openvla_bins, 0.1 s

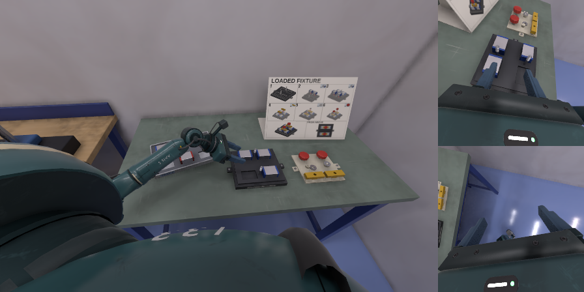R 503 273 60, 39 45 80, 52 61 -60, 110. L 80 33 623, 82 30 50, 16 70 -69, 58. Base. Head 25 46. Camera 574, 0 -70 -72

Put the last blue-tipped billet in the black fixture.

128 128 128 128 128 128 255 110 125 132 128 126 126 134 128 128 128 128 128
